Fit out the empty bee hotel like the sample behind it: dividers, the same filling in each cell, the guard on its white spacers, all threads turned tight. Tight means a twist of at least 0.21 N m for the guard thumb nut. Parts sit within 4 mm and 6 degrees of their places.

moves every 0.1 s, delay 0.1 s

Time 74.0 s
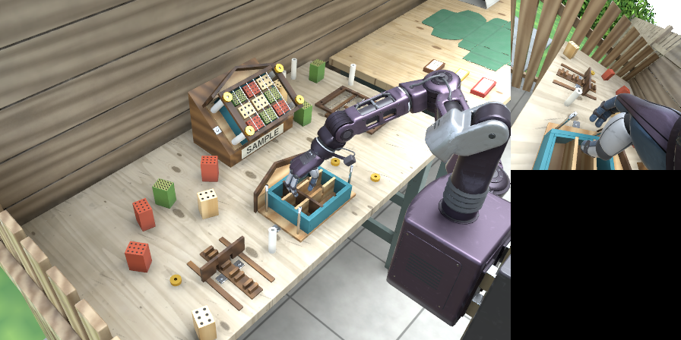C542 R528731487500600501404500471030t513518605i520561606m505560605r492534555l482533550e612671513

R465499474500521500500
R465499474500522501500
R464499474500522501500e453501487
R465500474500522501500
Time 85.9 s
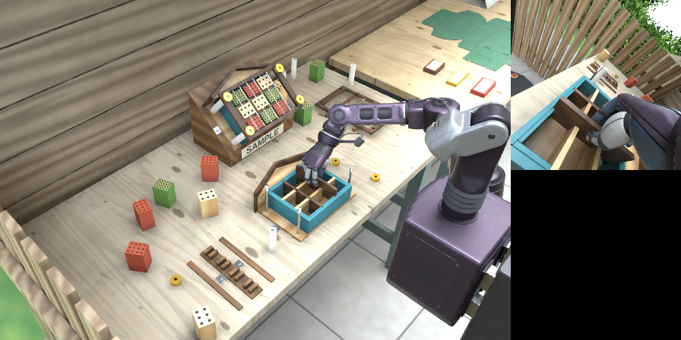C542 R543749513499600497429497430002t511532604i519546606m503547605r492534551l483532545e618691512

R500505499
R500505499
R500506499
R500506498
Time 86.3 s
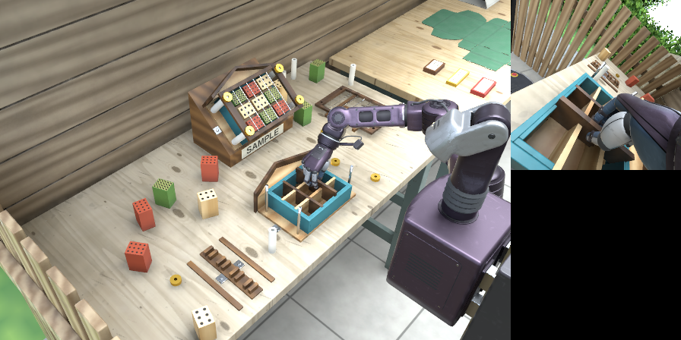C542 R543751514499600497429497430002t511532604i519546606m503547605r492534551l483532545e618692512

R500506498
R500505499
R500505499
R500504499
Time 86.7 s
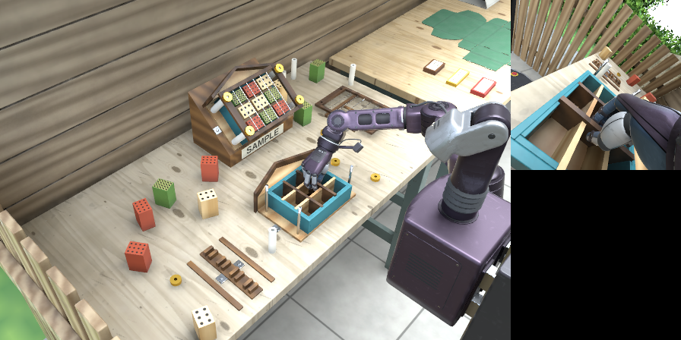C542 R543754514499600497429497430002t511532604i519546606m503547605r492534551l483532545e617693512

hold
hold
R500500499t505529485i497484492m501487493
R500501499t502514495i499493497m500494497
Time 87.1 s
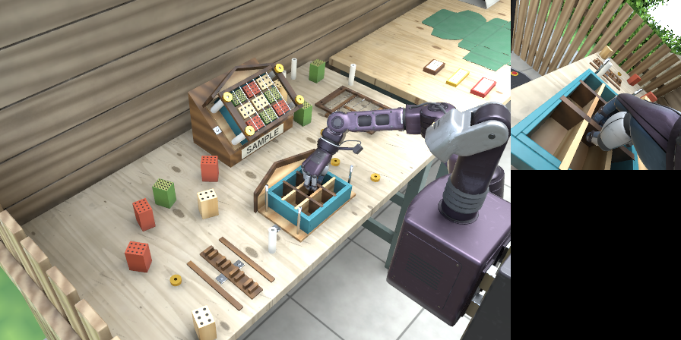C542 R543755514499600497429497430002t511532604i519546606m503547605r492534551l483532545e617694512

Rt500499500i499501500m500501500
R500498498t499498500i497503500m500503500
R500489498t500496500i498504500m500505500
R499478498t501488500i500512500m500513500r500500502l500500501e503488502
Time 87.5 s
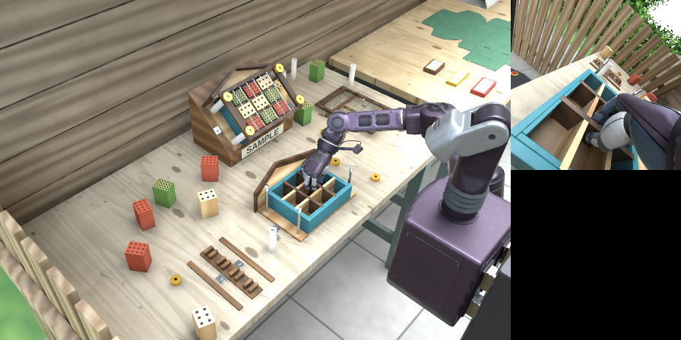C542 R543755514499600497429497430006t511529605i519548606m503548605r492534551l483532545e617694512

R494469494500498500500t501476499i499520499m501524500r500500503e498483503
R487466488500495500500t501477500i500524500m502519501r500500504l499501503
R475472478501493500500i501517500m502515500r499500502l500500503
R466481469501493500500i501509500r499500502
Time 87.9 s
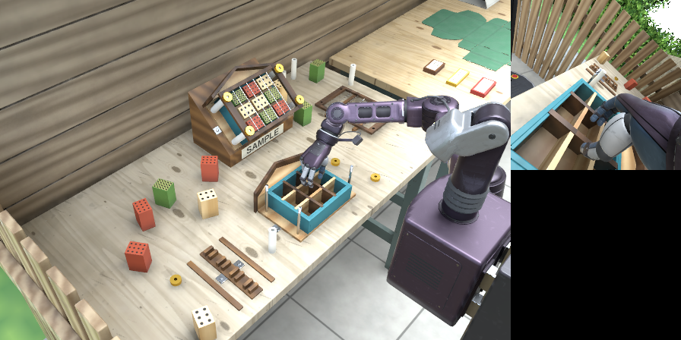C542 R540744512499600497431497428044t512510605i519566606m503569606r492534553l483532547e616688513

R459487463501493500500
R458490463500493500500r500500501
R458491463500493500500l500501501e458495493
R459491463501493500500e458493491
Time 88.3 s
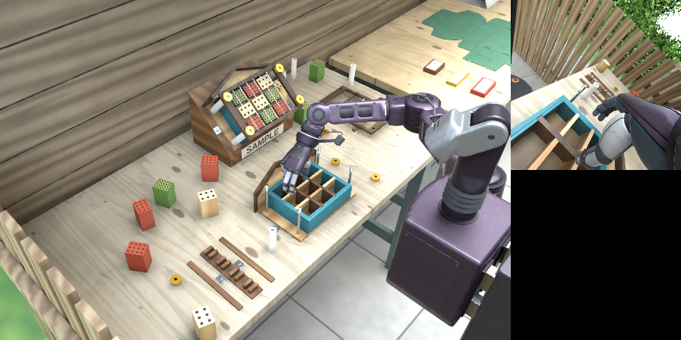C542 R526738499500600498439498421059t512503605i520575606m505575605r491534555l483532549e603687512

R459491463501493501500e455496488
R459493462501493501500e456499485
R460496464501493500500e455499481
R462501465501493500500e456502478
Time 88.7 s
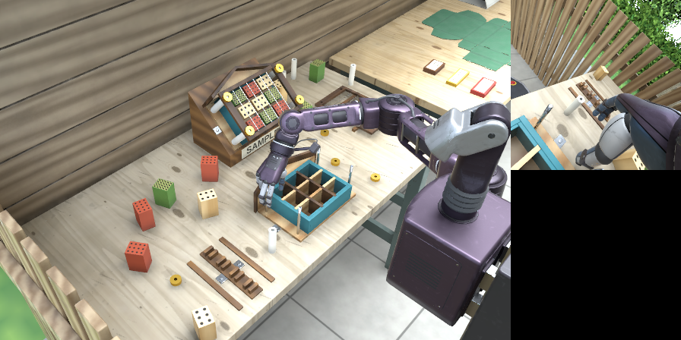C542 R509735485500600499447499415059t512503605i520575606m505575605r492534555l482533550e585685507

R473508474500495500500e469506482
R486514485
R495511494500499501500
R499504498
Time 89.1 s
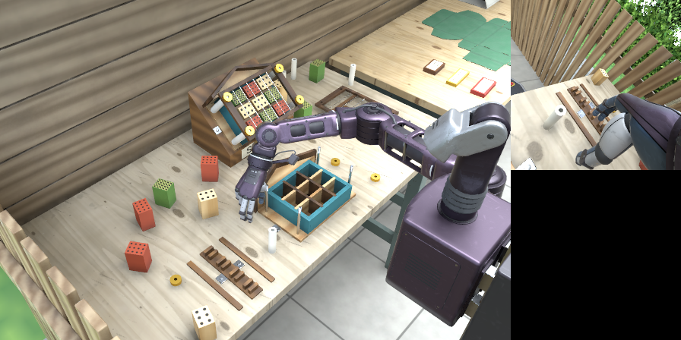C542 R498738475501600499453499412059t512503605i520575606m505575605r492534555l482533550e572687500

hold
hold
B503500500
B510500500
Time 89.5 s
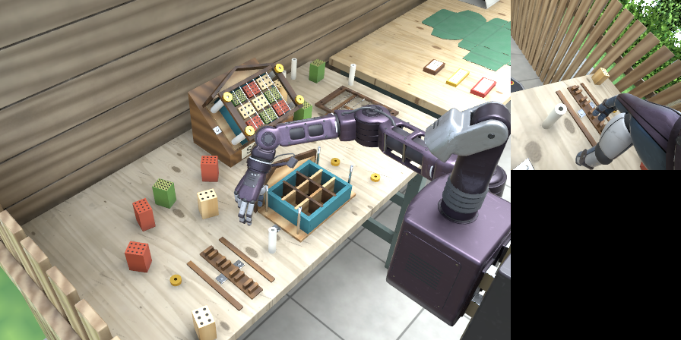C542 R498739474500600499453499412059t512503605i520575606m505575605r492534555l482533550e571688500

B522500500
B533501500
B544501500
B551501500
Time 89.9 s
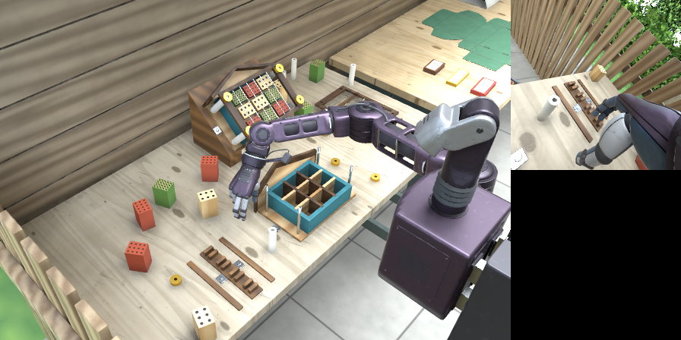C542 R494739478499600499453499412059t512503605i520575606m505575605r492534555l482533550e566688506

B557501500
B561501500
B563501500
B562501500
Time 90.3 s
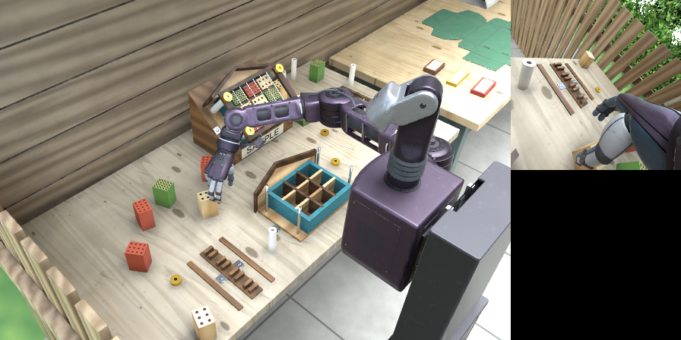C542 R475739496500600499453499412059t512503605i520575606m505575605r492534555l482533550e548688522

B558500500
B554500500
B546501500
B537501500
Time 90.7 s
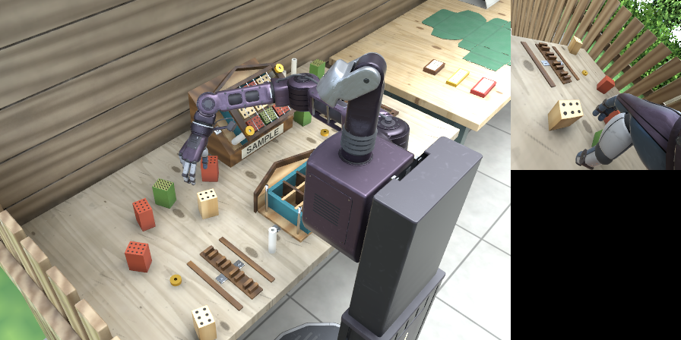C542 R456739514500600499453499412059t512503605i520575606m505575605r492534555l482533550e530688539

B526500500
B515500500
hold
hold
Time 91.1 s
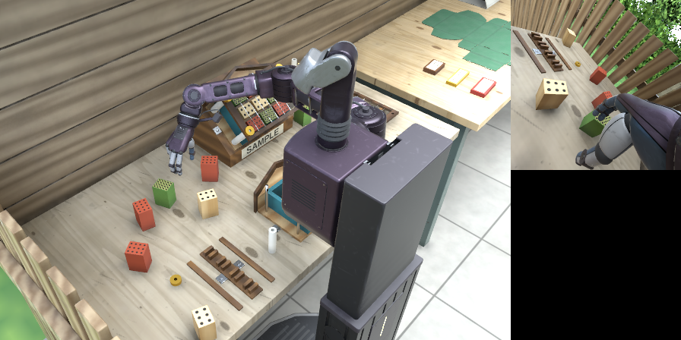C542 R447739522500600499453499412059t512503605i520575606m505575605r492534555l482533550e522688548

hold
hold
hold
hold
